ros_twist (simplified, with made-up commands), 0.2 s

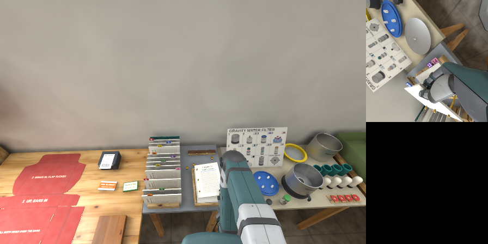R 415 36 125, 94 22 25, 28 -10 -96, 2, tips 16 38 124, 21 54 125, 5 55 126. Base. Camera 21 185 1028, 71 11 -70, 15 -99 0

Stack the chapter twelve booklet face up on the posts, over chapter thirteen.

twist: {linear: {x: 0.000, y: 0.001, z: -0.017}, angular: {x: 0.00, y: 0.00, z: 0.00}}
gripper: {position: 0.000}
thumb: {thumb_x: 0.000, thumb_y: 0.000, thumb_z: 0.000}
index: {index_x: 0.000, index_y: 0.000, index_z: 0.000}
middle: {middle_x: 0.000, middle_y: 0.000, middle_z: 0.000}
cmd_vel: {linear: {x: 0.000, y: 0.000}, angular: {z: 0.00}}
